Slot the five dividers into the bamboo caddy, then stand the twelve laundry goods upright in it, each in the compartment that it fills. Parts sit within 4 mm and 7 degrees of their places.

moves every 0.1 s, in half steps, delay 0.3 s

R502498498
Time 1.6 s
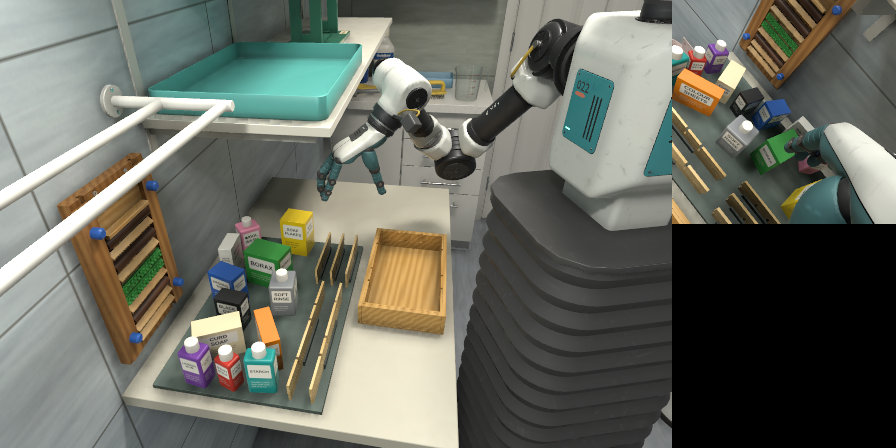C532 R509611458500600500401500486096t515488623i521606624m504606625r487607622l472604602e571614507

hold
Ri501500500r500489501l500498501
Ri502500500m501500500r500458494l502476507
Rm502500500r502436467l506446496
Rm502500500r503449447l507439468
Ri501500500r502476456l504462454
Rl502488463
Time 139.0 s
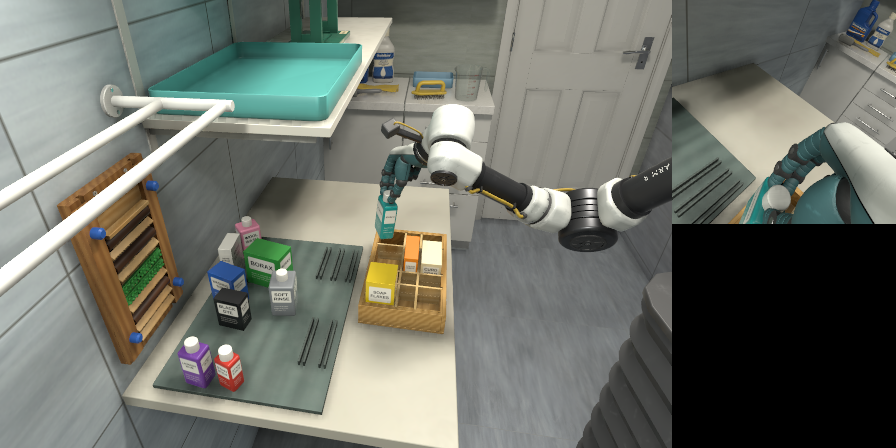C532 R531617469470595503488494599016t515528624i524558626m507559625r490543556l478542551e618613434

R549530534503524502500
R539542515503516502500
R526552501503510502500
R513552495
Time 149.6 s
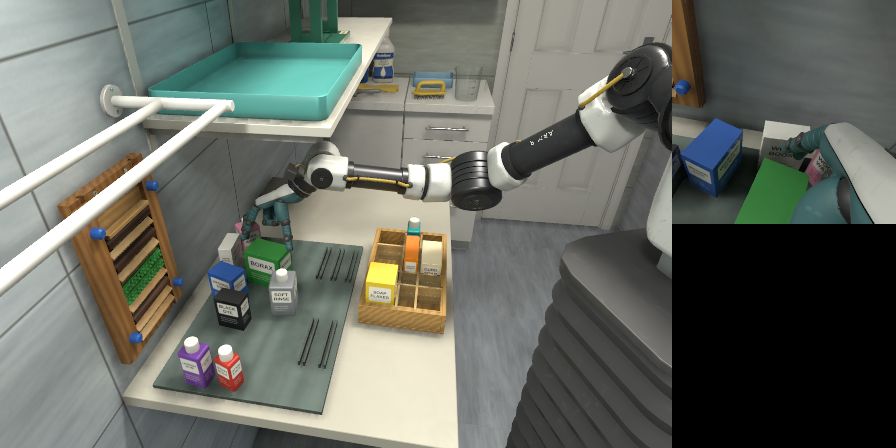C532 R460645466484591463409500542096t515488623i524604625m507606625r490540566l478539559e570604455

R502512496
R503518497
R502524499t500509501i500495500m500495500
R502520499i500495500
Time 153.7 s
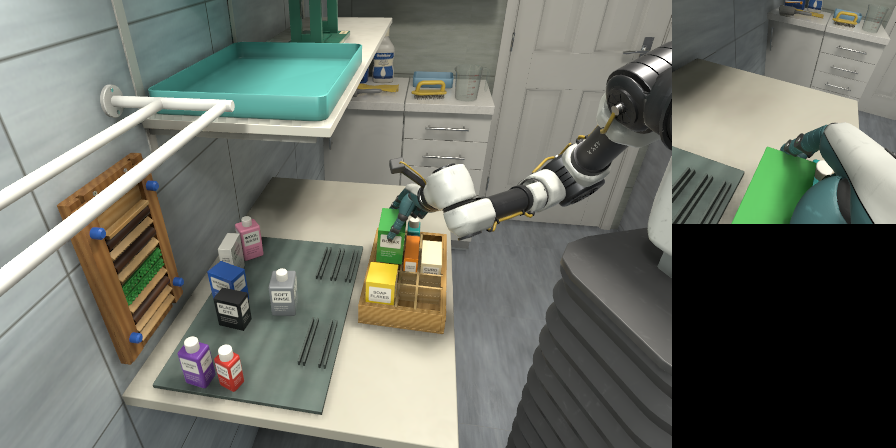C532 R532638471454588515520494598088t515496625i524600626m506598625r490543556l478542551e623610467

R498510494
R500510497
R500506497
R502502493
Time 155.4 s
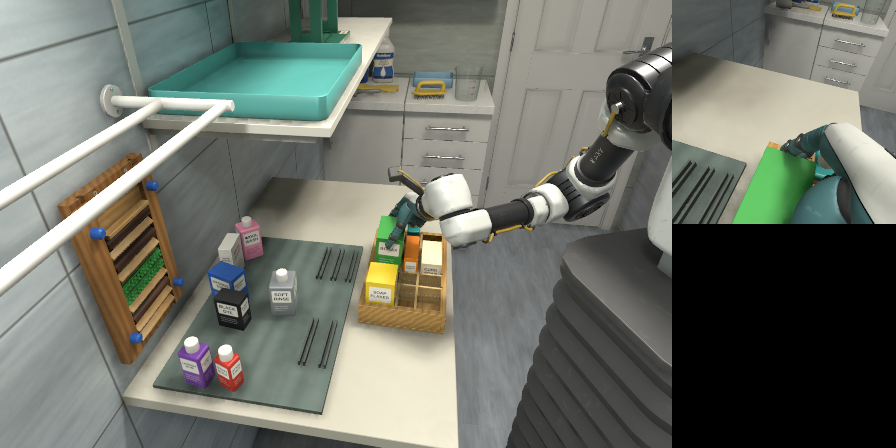C532 R532642470453587514522496597088t515496625i524601626m506598625r490543556l478542551e624615460

hold
hold
R497498497
R496508501496500498500
R493518504493500495500
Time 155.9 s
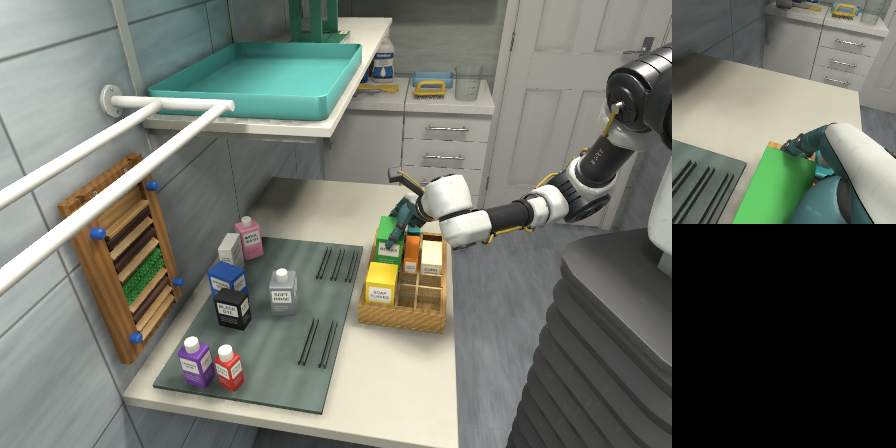C532 R531642470453587514522496597088t515497625i524601626m506598625r490543556l478542551e624615459

R493530504
R494534502
R499530498
R500522497t502512501i499495501m500492500
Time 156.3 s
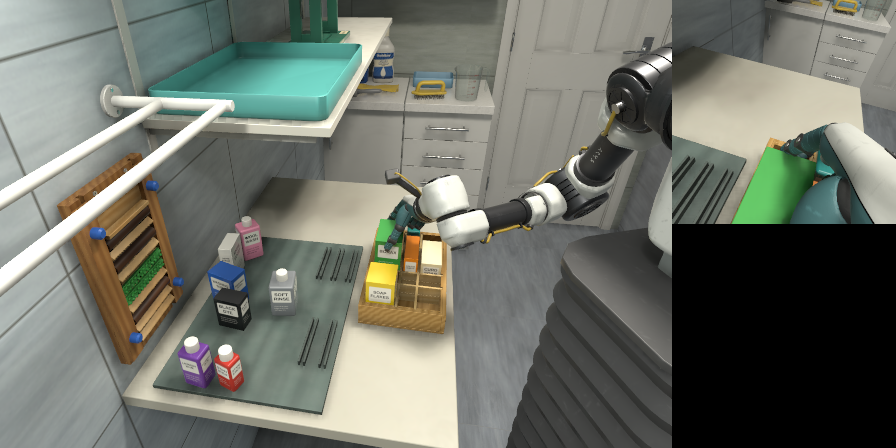C532 R531645470455589512522498597088t515496625i524601626m506598625r490543556l478542551e623615460

R500512497t501504500i500498500m500497500
R499506498t500499500i500501500m500501500
Rt500498500i500502499m500504500
R499498496
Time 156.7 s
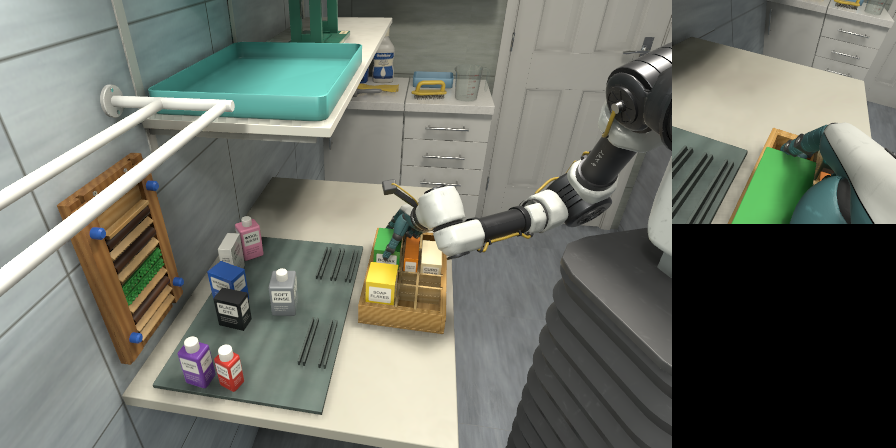C532 R530651471455589512522498597088t515496625i524601626m506598625r490543556l478542551e624617457

Rm500502500
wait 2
R497476497
R496452495499498498500i500503499m500494500r500497510l501497509
R485434492499494498500m500488500
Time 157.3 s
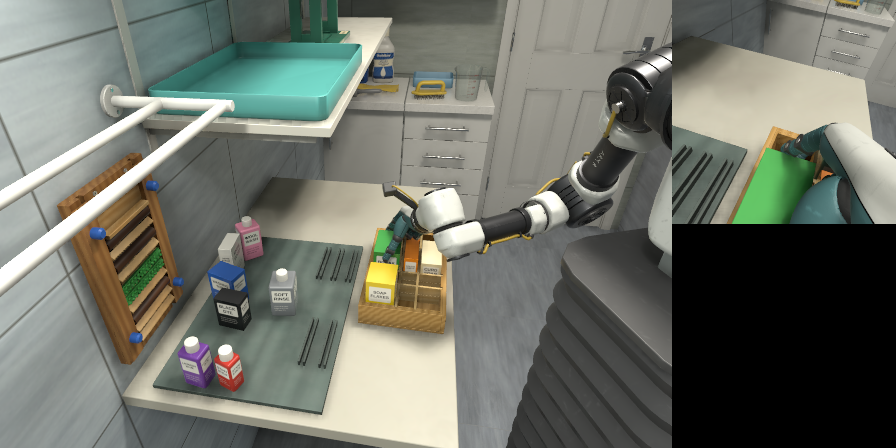C532 R530652471455589512522498597094t515493624i524601626m506601625r490543556l478542551e624617457

R472436485499488496500t500501500i500504499m500499500
R440456472496476493500t500509501i500499500m500501500r500500502l500500501
R410478457494464487500t500505500m500496500r500500501l500500501
R384498445494454484500t500504500i500490500m500495500
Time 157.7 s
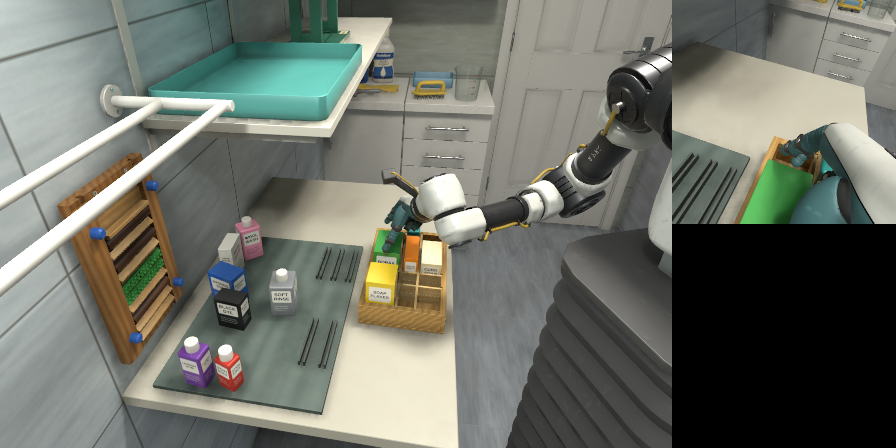C532 R529643470456589510520499598089t515493624i524601626m506593625r490540565l479539559e622614462

R371506438498448481500t500502500i500490500m500495500
R366508435500444482500t500503500i500492499m500497500
R363506434503442479500t500503500i500498500m500498500
R366502435506442479500t500503500i500499500
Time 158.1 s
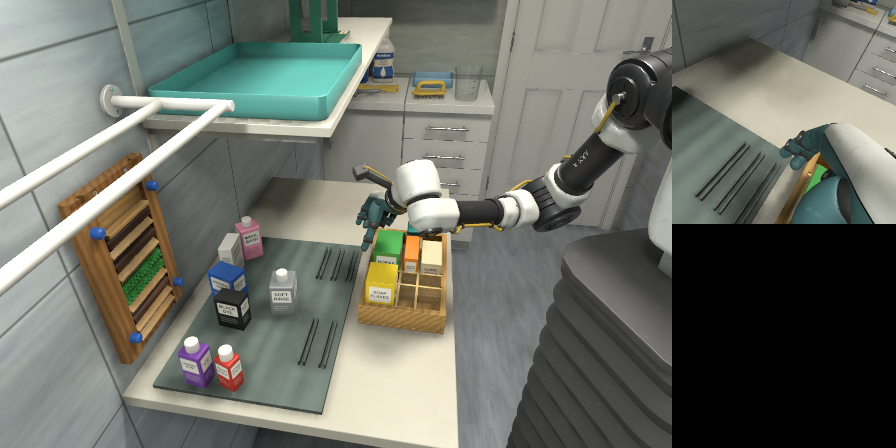C532 R512640462463593497496501600079t515499625i523595626m506592626r490540566l479539560e609618456

R367500433509440480500t500501500m500499500l500500499
R366500432512438480500t500507501i500496500m500495500r500500498l500500498
R367500431515436480500t500501500i500501500m500498500r500501500l500500499
R370500434516432484500t500508500i500498500m500496499r500501498l500500499
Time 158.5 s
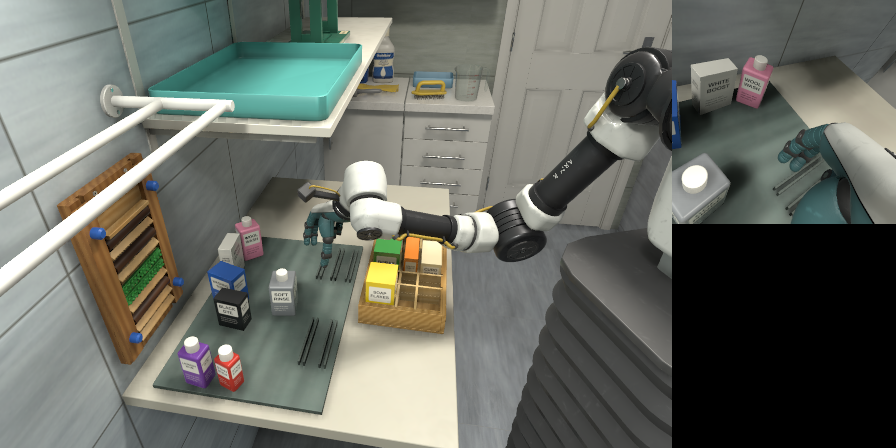C532 R486642449480597488459503591072t515503625i523590626m506590626r490540566l479539560e586622437

R379500439517428489500t500498500i500500499m500501500r500500501l500500501
R395506449516430494500t500504500i500496500m500498500r500500499l501500499
R414514459513438500500t500496499i500502500m500504500r500500501l501500501
R444526473508456501500r500500501
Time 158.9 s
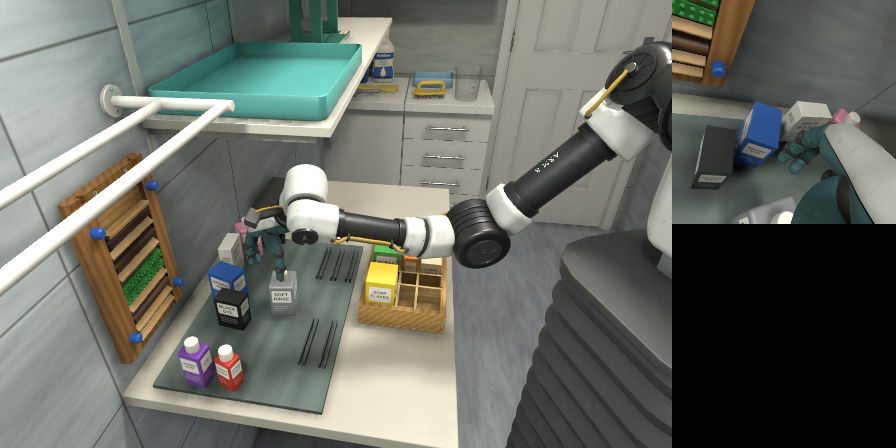C532 R461642436497600492424504565064t515508625i523588626m506586625r490541565l478539559e562613421

R470532486504476502500l500500501
R491528495501490502500
hold
hold
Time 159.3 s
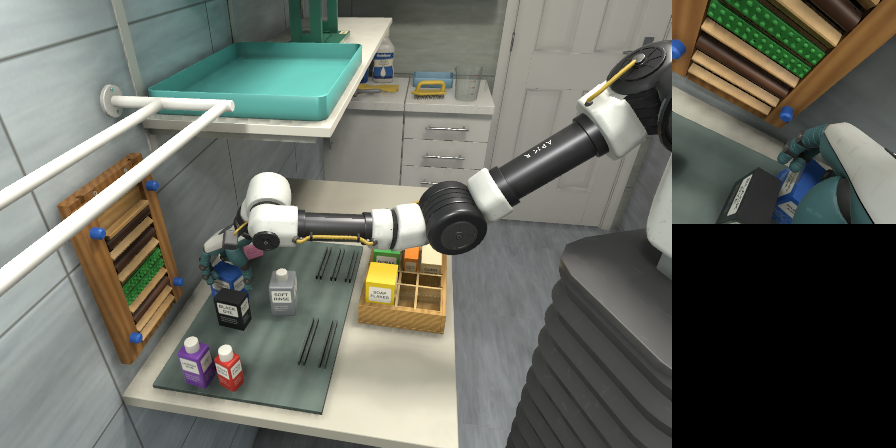C532 R446646430502600499406502534069t515505624i523589626m506589625r490540566l479539559e549601415

R504496499
hold
R504502499501500502500
R506510501
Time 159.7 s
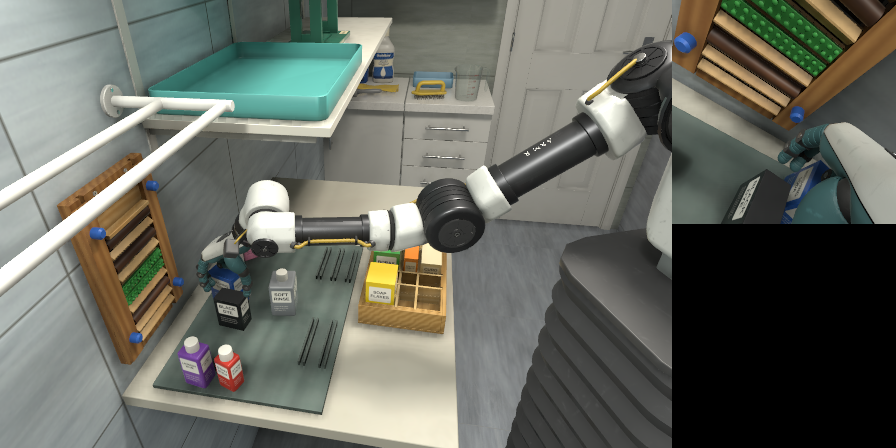C532 R445648429501600499405501531070t515504624i523589626m506590625r490540566l479539560e548599414

R507520502503498503500
R506526501
R504526499t500506500i500496500m500495500
R503516497
R502506499t500506500m500495500
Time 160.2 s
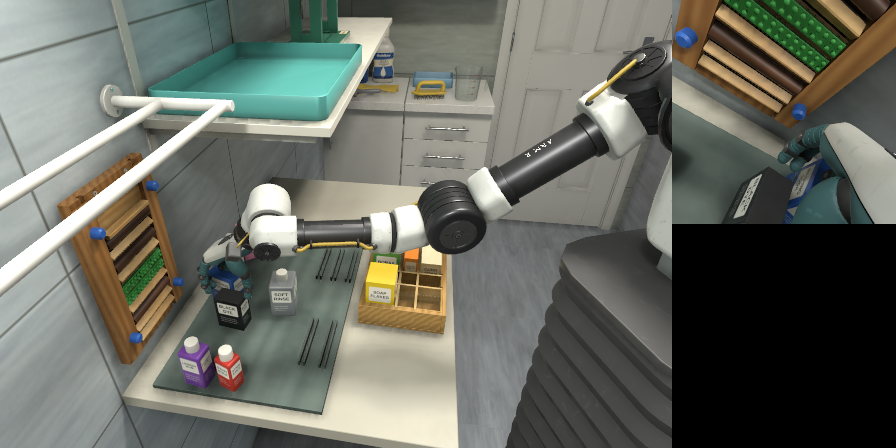C532 R445651430500600500405500531070t515504624i523589626m506590625r490540566l479539560e549600414

Rt500505500i500496500m500495500
Rt500504500i500496500m500495500
Rt500499500i500496500m500495500
Rt500499500i500496500m500501500
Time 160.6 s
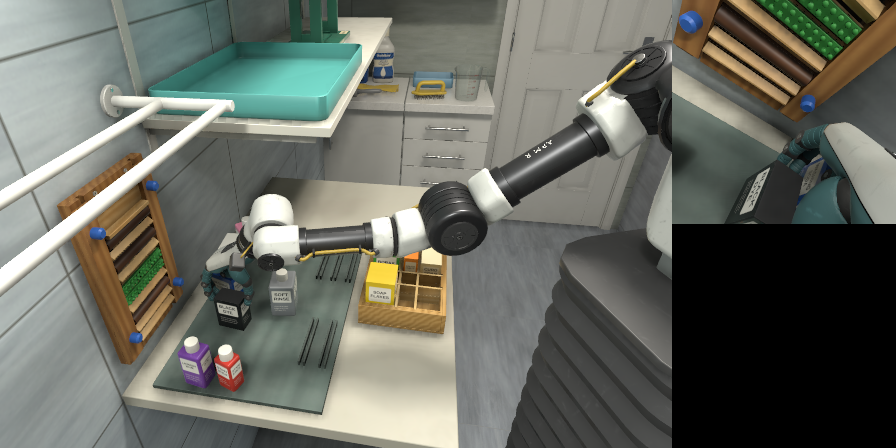C532 R445655430499600500405499530061t515510624i523586626m506585625r490540566l479539560e549600414

Rt500505500i500499500m500499500
Rt501513499i500497499m500497499r500500497l500500498
Rt501520498i500494499m500492498
Ri500492499m500491498r500500497l501500497
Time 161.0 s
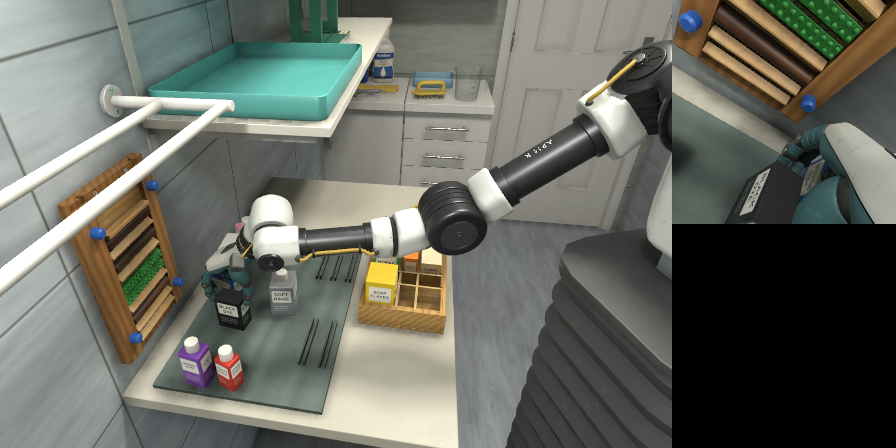C532 R445655430499600500405499530057t515510624i523582626m506582625r490540566l479539560e549600414

R504494499t501518498i499490500m500490499r500500497l501501497
R507494499r500500497
R508494501i499490499r500500497l500500498
R506494501m500490498r500500497l500500498
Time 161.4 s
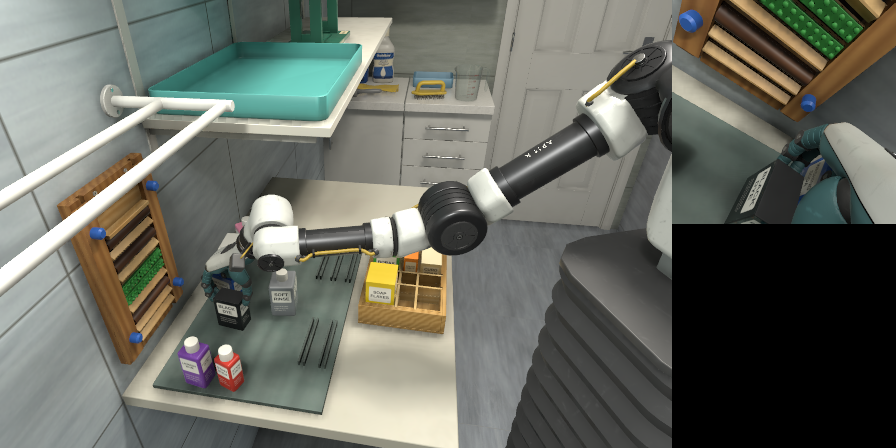C532 R445655430499600500405499530054t515514624i524582625m506582625r490540563l479539557e549600414

hold
Ri499492499r500501497l500501498
hold
R502488499
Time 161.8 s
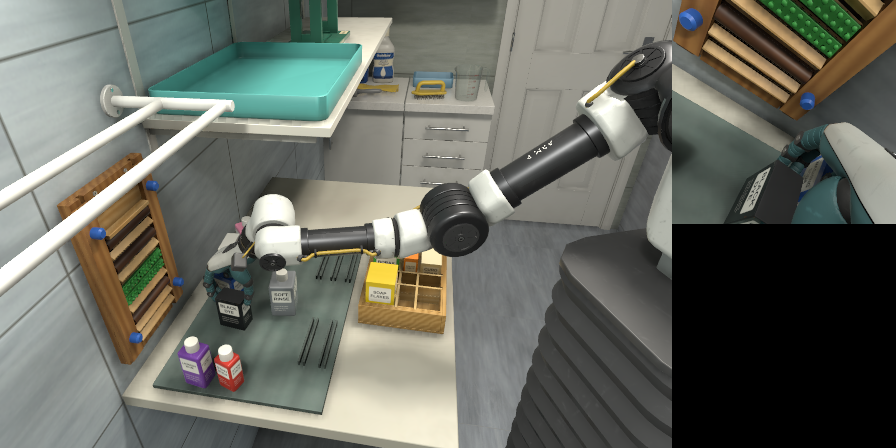C532 R446655430499600500405499530053t515513624i523581625m506581625r490540560l479540554e550601415

R502476499m500491498r499501499l500501498
R503456497
R506434495502502499500
R514418486t500518497r500501499
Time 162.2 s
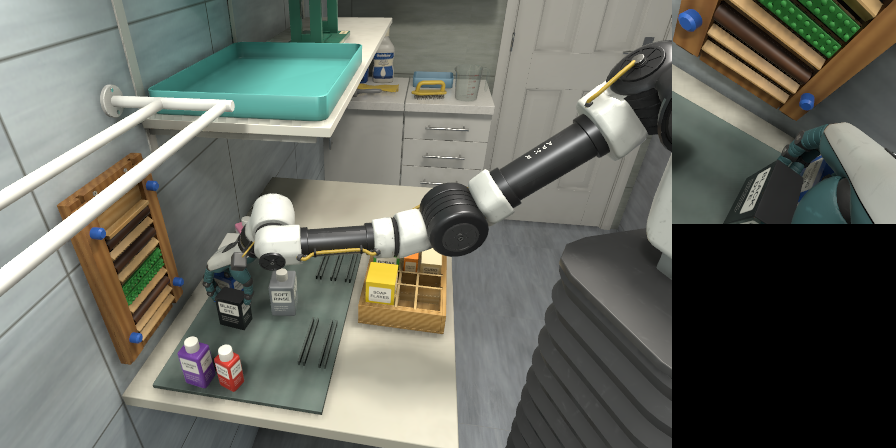C532 R446654430499600500405499530053t515513624i523581625m506581625r491541557l479541552e549601415

R524410470503504500500
R544414466506506501500
R562418475510510502500
R576426494514514501500
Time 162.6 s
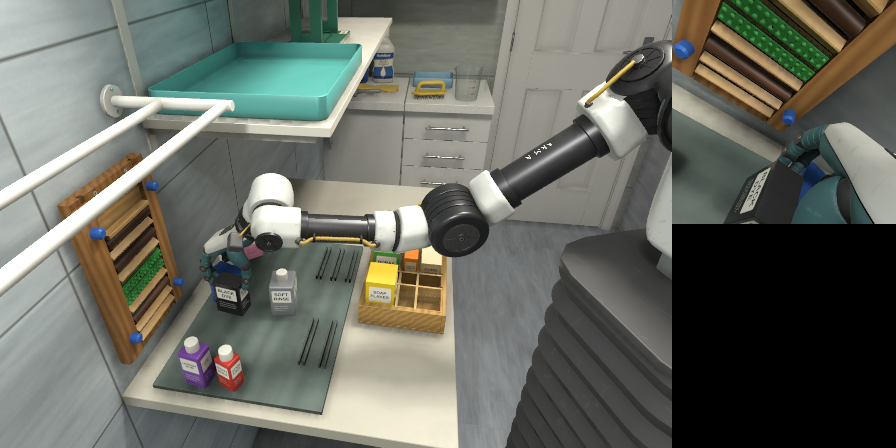C532 R447642429500600501405499531053t515513624i523581625m506581625r490542556l478541551e550602415

R582434508513516500500
R572446518510514500500
R557460518508510501500
R536476512
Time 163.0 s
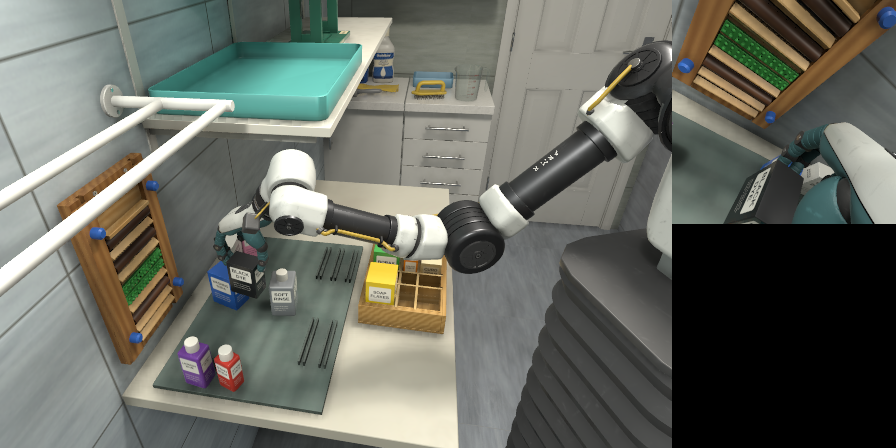C532 R458628426498600508408495538053t515513624i523581625m506581625r490542556l478541551e556608412

R518488506
R506492501502502499500
hold
hold
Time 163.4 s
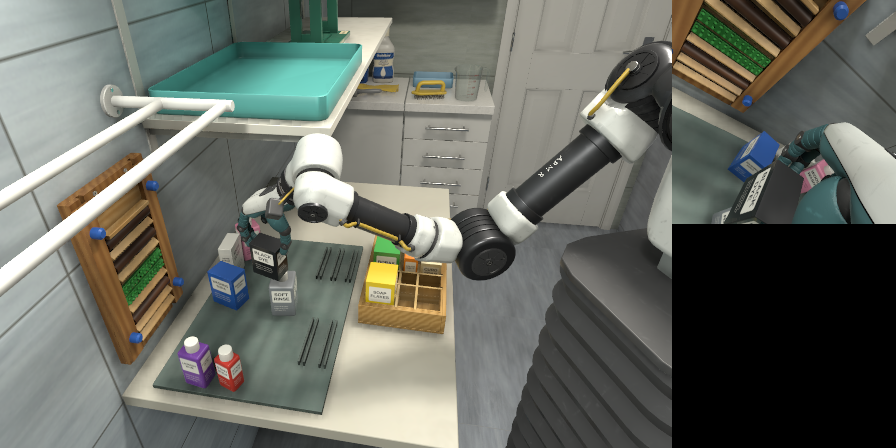C532 R468621429498599512410493543053t515513624i523581625m506581625r490542556l478541551e561613413

hold
B498497503
B494493510
B489488517
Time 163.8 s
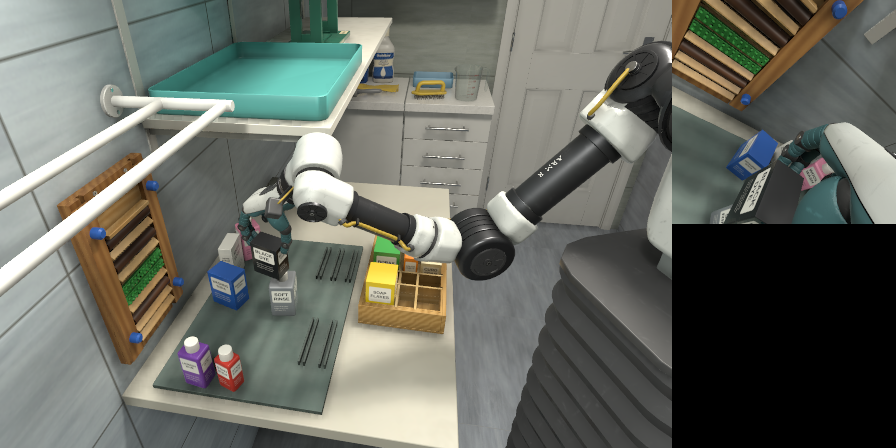C532 R468621429499599513410493544053t515513624i523581625m506581625r490542556l478541551e561613413

R505496503 B484483524
B480478530
B477474537
B474471541
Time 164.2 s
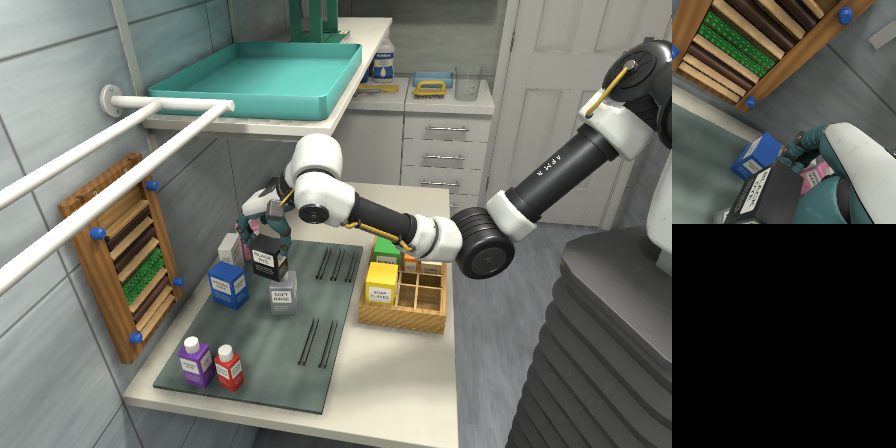C532 R468621427499599513409494541053t515513624i523581625m506581625r490542556l478541551e561613414

B472468545
B469465549
B468463551
B467462552
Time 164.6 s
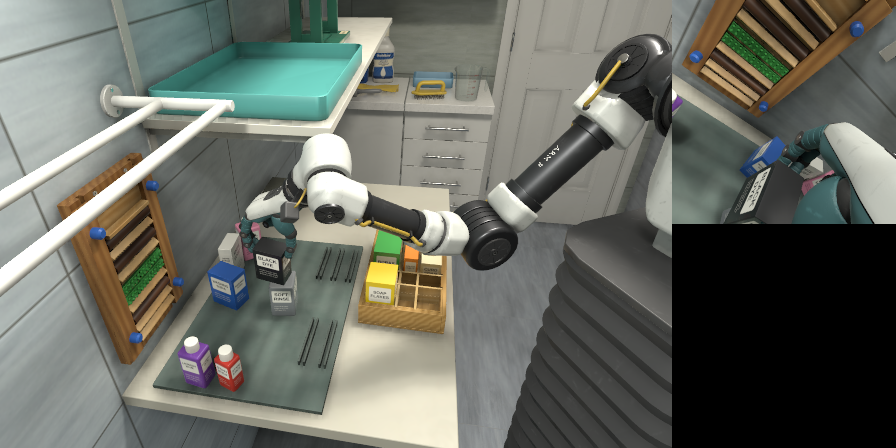C532 R470621424497599513405494531053t515513624i523581625m506581625r490542556l478541551e564613420

B468462551
B469463551
B470465549
B471467547
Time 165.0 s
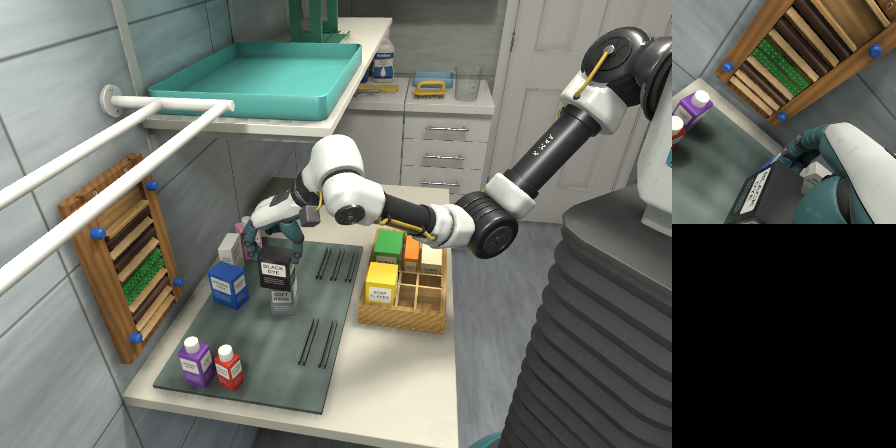C532 R473621418495599512402493517053t515513624i523581625m506581625r490542556l478541551e566613428

B473470543
B477473537
B480477531
B484482526
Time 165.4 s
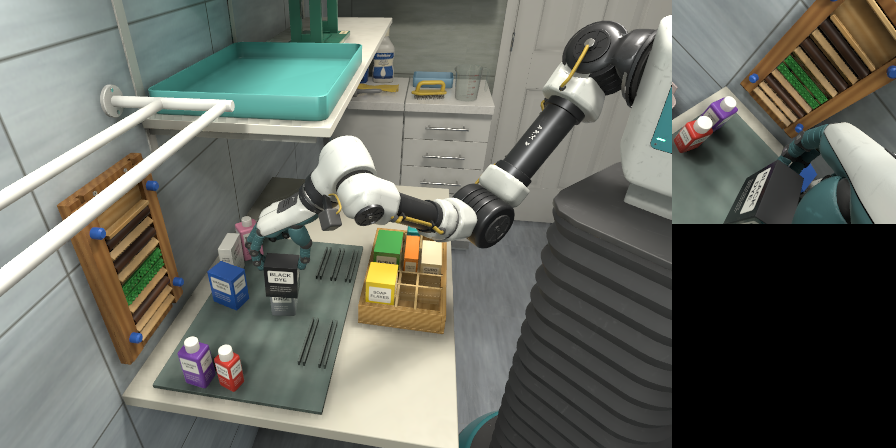C532 R476621413494599511400494503053t515513624i523581625m506581625r490542556l478541551e568613435

B488487519
B492492512
hold
hold
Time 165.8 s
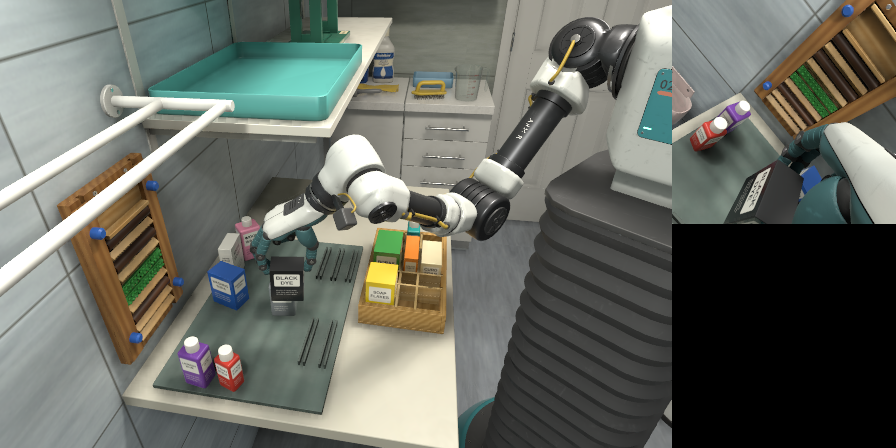C532 R479621411493599511400493494053t515513624i523581625m506581625r490542556l478541551e568613441

hold
hold
hold
Rt502518498i500492500m499491498r500501500
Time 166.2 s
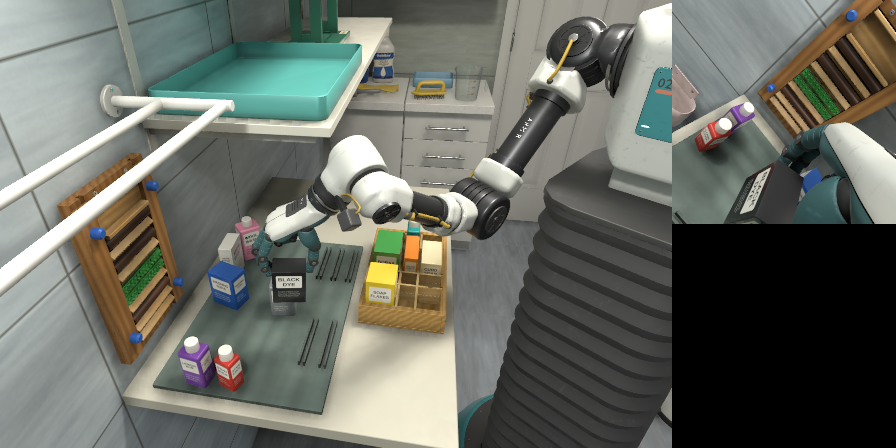C532 R480621410493599511400493493053t515513624i523581625m506581625r490542556l478541551e568613442

hold
hold
hold
hold
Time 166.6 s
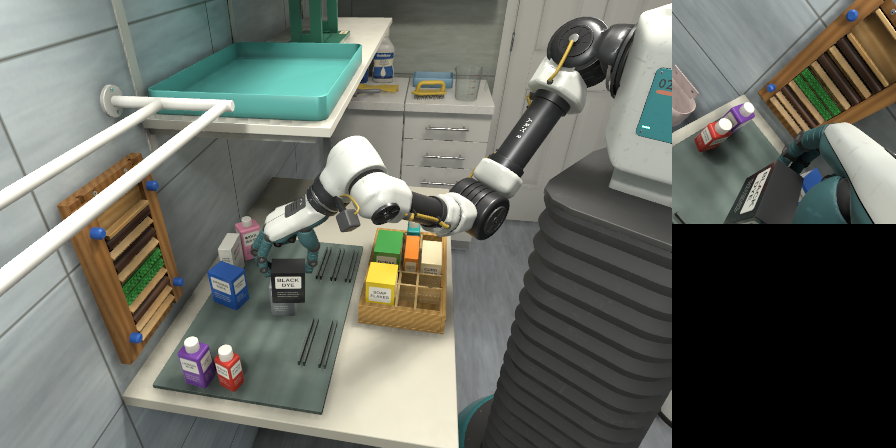C532 R479621410493599511400494493053t515513624i523581625m506581625r490543556l478542551e568613442

hold
R519494517
R539492536500498502500
R565492562t500518497i500491499m500491498
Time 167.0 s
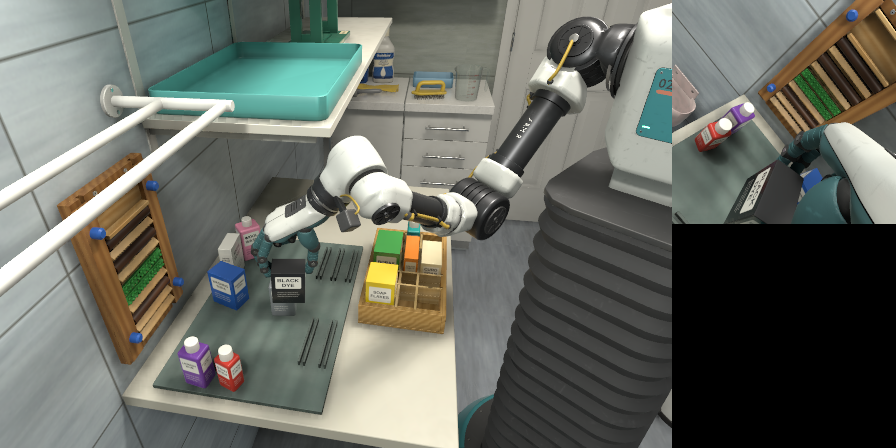C532 R479621410493599511400493493053t516513624i524581626m506581625r490543556l478542551e568613442

R584492577500500502500
R598494591500506500500
R605496596502510500500
R605500592502514500500
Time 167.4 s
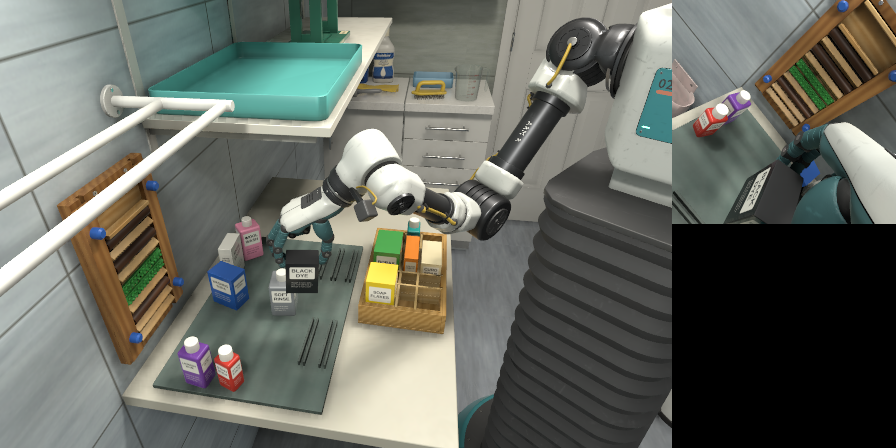C532 R487621418492599511401492492053t516513624i524581626m506581625r490543556l478542551e571617448

R603504584502518500500
R587506569500520500500
R572508553502520500500
R558510541502518500500
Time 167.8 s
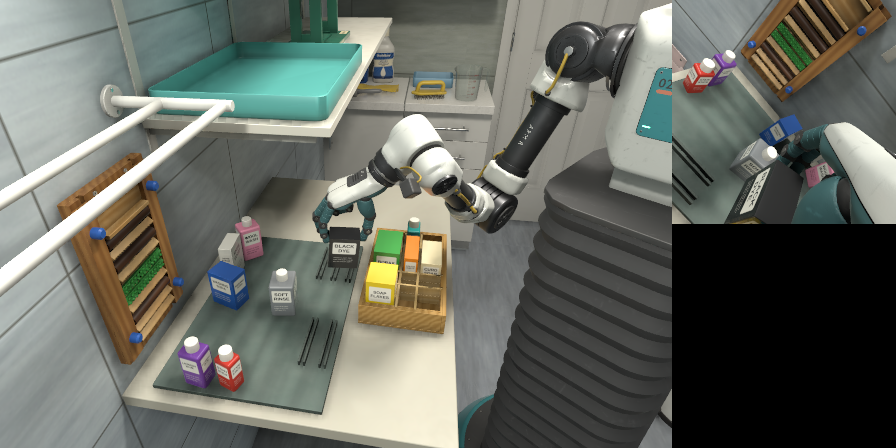C532 R506621436491599511400492499053t515513624i524581626m506581625r490543556l478542551e582625466

R550514534502516500500
R544518531500514500500
R541522530500514500500
R534528523500510500500
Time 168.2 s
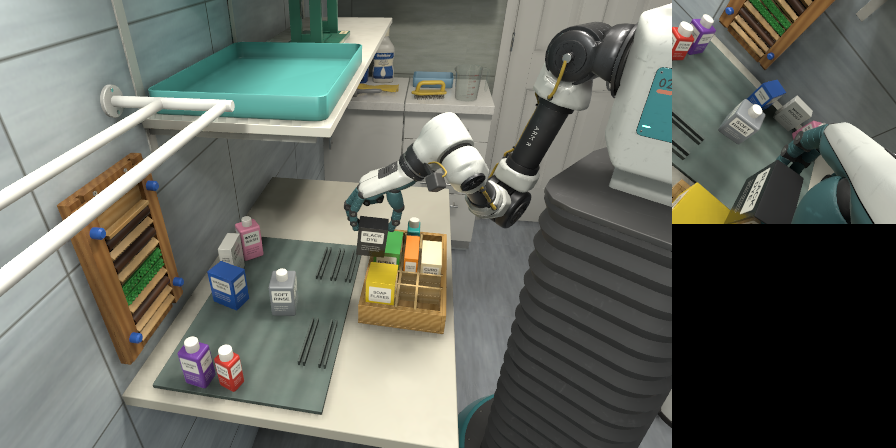C532 R520623446493599513401491511053t515513624i524581626m506581625r490543556l478542551e593628476

R525532514502506500500
R513522506502504498500
hold
hold
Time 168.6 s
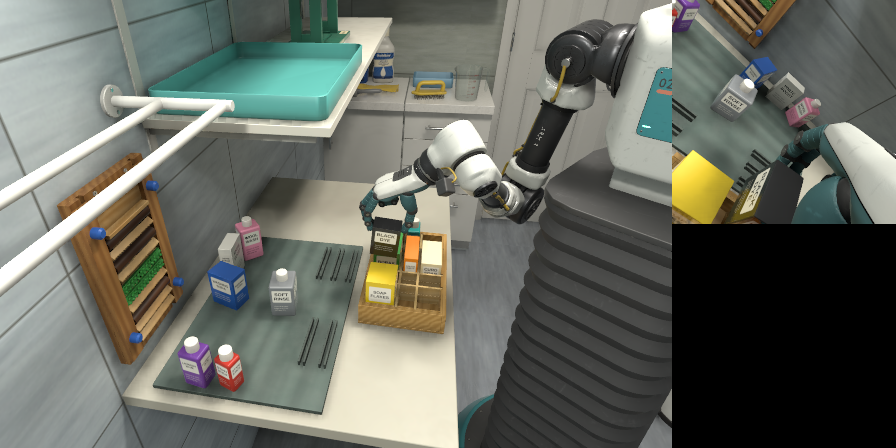C532 R527628452493599513402491519053t515513624i524581626m506581625r490543556l478542551e603629481

hold
hold
hold
R501498494
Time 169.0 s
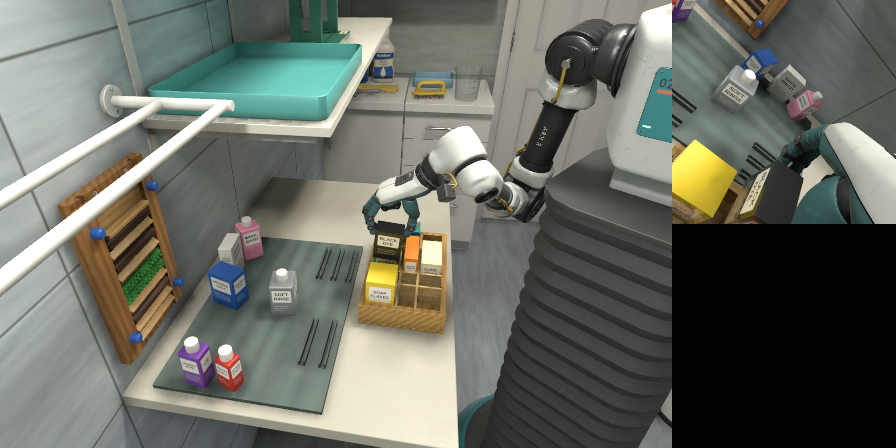C532 R528630453495599514402492520053t515513624i524581626m506581625r490543556l478542551e606629483

hold
R499498494
hold
hold
hold
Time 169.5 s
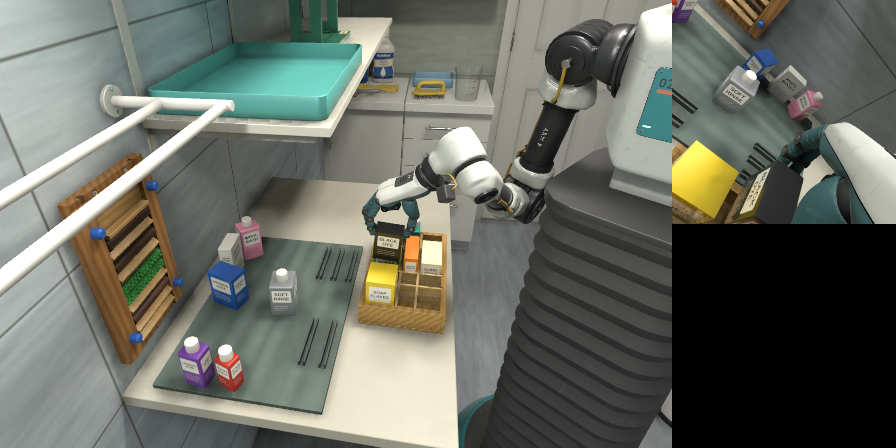C532 R528631452495599514402492520053t515513624i524581626m506581625r490543556l478542551e606630482

R500518498500498502500
R497538496
R499554496
R502550498500498500500
R502538498
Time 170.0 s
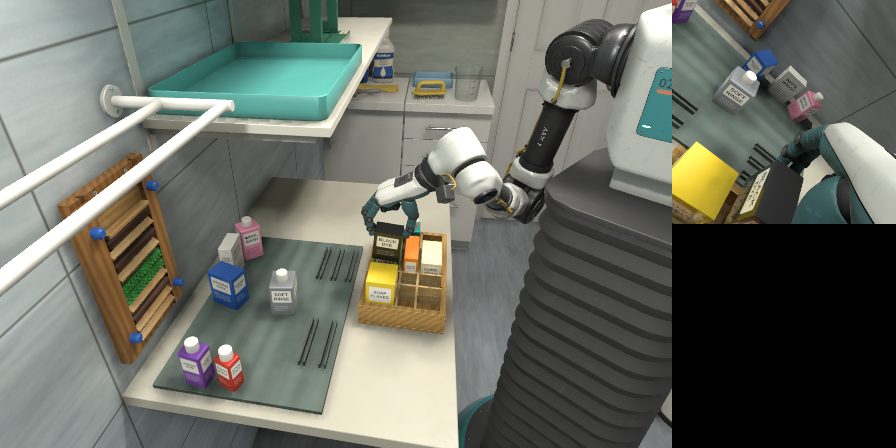C532 R527631452494599514402491520053t515513624i524581626m506581625r490543556l478542551e606629482

R502522498
R499512496
R501508496
R501504496
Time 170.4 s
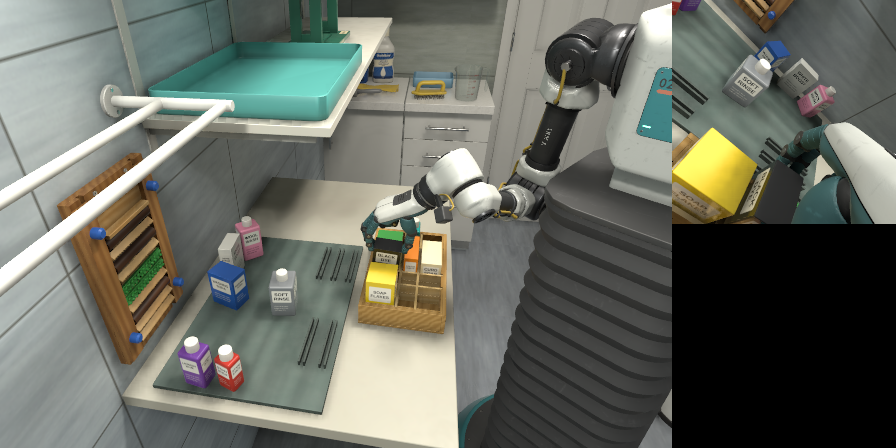C532 R527641452494599514402491518053t515513624i524581626m506581625r490543556l478542551e612629485

R505502493
R505500493498500500500
R505500493496500499500
R500504500491500497500
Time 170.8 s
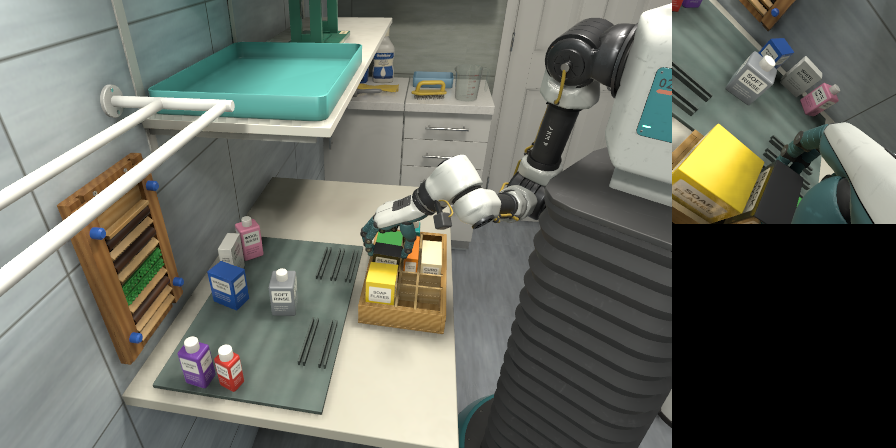C532 R527644452494599514402491518053t515513624i524581626m506581625r490543556l478542551e613629485

R497506507487500496500
R497506507489500496500
R500500502
hold
